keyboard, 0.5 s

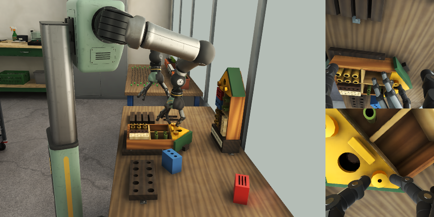R 78 561 1368, -5 100 3, -86 -6 51, 29, tips 0 -24 145, 23 87 140, 0 23 147, -23 88 140. L -19 478 1533, 5 95 -30, 99 0 15, 126, tips 0 76 145, 23 -102 130, 0 -74 147, -23 -102 129. Base. Camera 659, 1 33 94, 100 -4 0

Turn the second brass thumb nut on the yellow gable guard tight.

R> r2 w1 q59 thumb 0 -1 0 index 0 14 -10 ring 0 14 -9
